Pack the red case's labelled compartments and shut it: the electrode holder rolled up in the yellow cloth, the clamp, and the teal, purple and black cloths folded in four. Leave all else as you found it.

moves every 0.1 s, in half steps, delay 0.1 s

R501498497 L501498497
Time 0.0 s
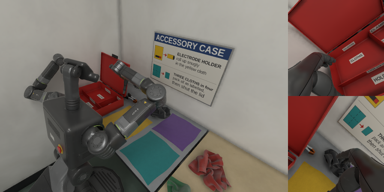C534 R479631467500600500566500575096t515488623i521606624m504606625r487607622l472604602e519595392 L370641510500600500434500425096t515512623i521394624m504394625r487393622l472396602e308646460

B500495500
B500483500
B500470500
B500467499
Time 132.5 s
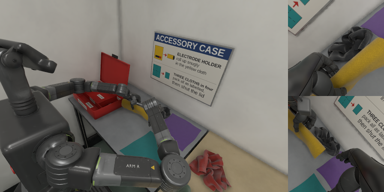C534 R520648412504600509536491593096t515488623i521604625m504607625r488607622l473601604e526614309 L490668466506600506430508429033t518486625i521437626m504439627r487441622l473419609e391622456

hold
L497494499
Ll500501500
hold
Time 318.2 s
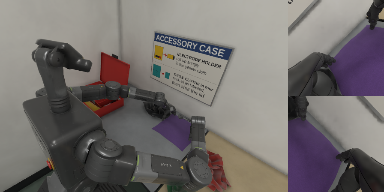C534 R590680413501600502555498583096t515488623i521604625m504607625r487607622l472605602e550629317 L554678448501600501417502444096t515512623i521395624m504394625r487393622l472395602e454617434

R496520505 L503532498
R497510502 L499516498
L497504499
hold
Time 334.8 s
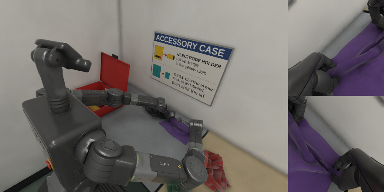C534 R590687414501600501556499583002t515540623i521556625m504559625r487553622l473555609e548632320 L556687448501600500417501444000t516455621i521440624m504442624r488443621l473441610e458622425

Lt501490496m500503499r500502500l500501500
Rm501494498
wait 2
R497506495t502516494i500489496 L496504500
R497500495 L495498499
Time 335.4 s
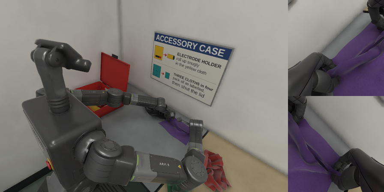C534 R590687414501600501556499583002t515540623i520556625m504558625r487551622l473553609e548632320 L556687448501600500417501444000t515455621i520440625m504442624r488445621l473442610e458622425

R497492495 L492488498
R494478494m500494498 L492476498501500502500i500510497l500501500
R491466494498500501500 L491464496501500502500
R489460490r500499500l500499500 L488460491
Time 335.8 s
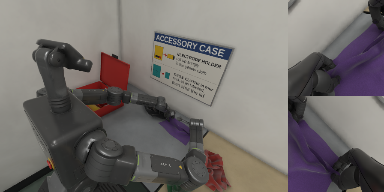C534 R589684413500600500556500583001t515541623i521556625m504557625r487551622l473553609e549631319 L556684447500600500417500444000t516455621i521440625m504442624r488445621l472443610e457620429

R488458488498500501500t502516494i499488496 L485460490m500503499
R485460486 L483462487
R481464484 L481464484498500501500
R480466482t502517493m500494497 L480464482
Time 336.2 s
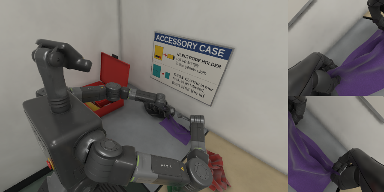C534 R586676410500600499556501583001t515540623i521556626m504557625r487550622l472552609e550628315 L553676445500600500417500444000t516455621i521440625m504443624r488445621l472443610e453616435

R480464482 L479464480
R479464480 L477466481t501489496
R477466481 L477468481e488476519
R478470478 L476470479
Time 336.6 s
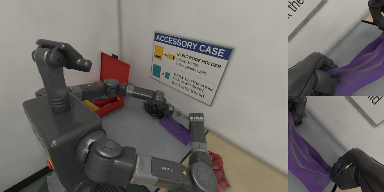C534 R582669406500600499556501583001t515540623i521556626m504557625r487550622l472552609e551626310 L549669440500600500417500444000t516454622i521440625m504443624r488445621l472443610e450612440

R477472477 L475470478i499511496m500503499r500501500l500501500
R473474474 L473476474
R470478474 L471478475
R470480474 L470480474
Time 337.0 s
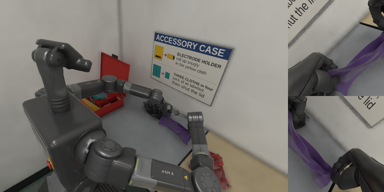C534 R578665402500600500556501583001t515540623i521556626m504557625r487550622l472552609e551624305 L544665436500600500417500444000t515454622i521440625m504443624r488446621l472444610e448610443

R472482473 L470482474
R473482474 L473482474
R474484476 L474484476
R479486480 L479486480
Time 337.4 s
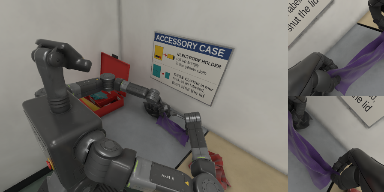C534 R572661396500600499556501583001t515540623i521556626m504557625r487550622l472552609e550622298 L538661430500600500417500444000t515454622i521440625m504443624r488446621l472444610e444607447

R485490486e500488484 L483490487
R490494492 L490494495
hold
L497498499
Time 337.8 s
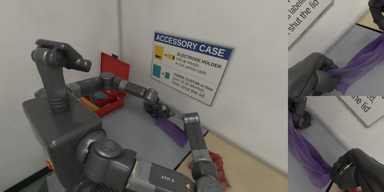C534 R570660394500600499556501583001t515540623i521556626m504557625r487550622l472552609e550620296 L537660428500600500417500444000t515454622i521440625m504443624r488446621l472444610e443607448

hold
hold
hold
hold
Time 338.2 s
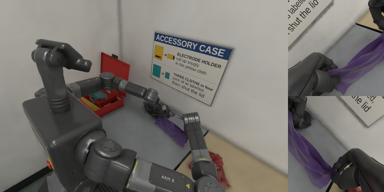C534 R570660394499600499556501583001t515540623i521556626m504557625r487550622l472552609e550620296 L537660428499600500417499444000t515454622i521440625m504443624r488446621l472444610e443607448

hold
hold
hold
hold
hold
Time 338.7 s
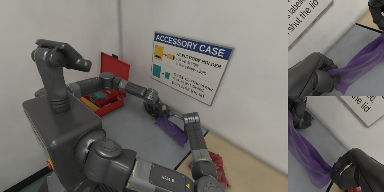C534 R570660394499600499556501583001t515540623i521556626m504557625r487550622l472552609e550620296 L537660428499600500417499444000t515454622i521440625m504443624r488446621l472444610e443607448

R493496504 L493498504502500499500
R490498511501500497500 L489498509
R486498515502500496500 L484500516502500499500
R481498519 L481500519503500498500
R480498521503500498500 L478502522504500495500e480496517
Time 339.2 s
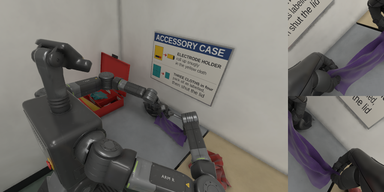C534 R568660396501600500556499583001t515540623i521556626m504557625r487550622l472552609e551621298 L535660431500600501417501444000t515454622i521440625m504443624r488446621l472444610e441607450

R479500524504500495500 L478500522
R477500523504500495500 L479500524502500496500
R478500522502500496500 L478502522503500498500
R480502521502500496500 L477504521505500497500
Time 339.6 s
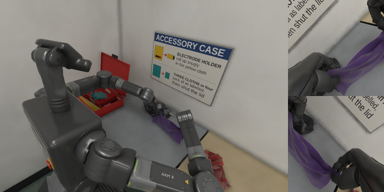C534 R565661401503600503556496583001t515540623i521556626m504557625r487550622l472552609e551622301 L532661435503600503417504444000t515454622i521440625m504443624r488446621l472444610e437607453

R480506517504500495500 L479506515504500495500
R484514508508502493500 L482514509508500493500
R483518499509500492500 L485518498508500490500
R482520490511500491500 L484520489508500490500
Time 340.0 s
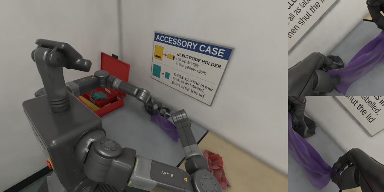C534 R561663404507600507556490582001t515540623i521556626m504557625r487550622l472552609e550626302 L528663438507599508418510444000t515454622i521440625m504443624r488446621l472444610e432609456

R482520485508500490500 L482520485509500492500
R481520484508500490500 L481520484509500492500
R480516482509500492500 L480518482508500490500
R481516481508500493500 L480518482508500493500t502489495e496512500
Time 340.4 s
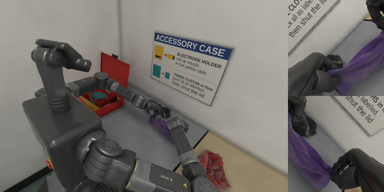C534 R559667402513598512555483582001t515540623i521556626m504557625r487550622l472552609e549627297 L525667436512598513418518445000t515454622i521440625m504443624r488446621l472444610e431612456

R482514483506500494500 L482514485506500494500e498506501
R485510486504500495500 L486510488506500494500
R488508491504500495500 L488508491
L492502495
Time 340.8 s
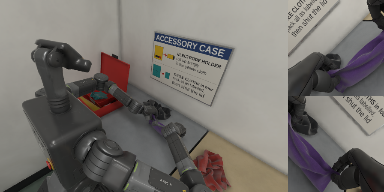C534 R555671398517597517554476581001t515541623i521556626m504557625r487550622l472552609e547629292 L522671433517597518420525446000t515454622i521440625m504443624r488446621l472444610e430615457

R495500499
hold
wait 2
L497498499502500499500
hold
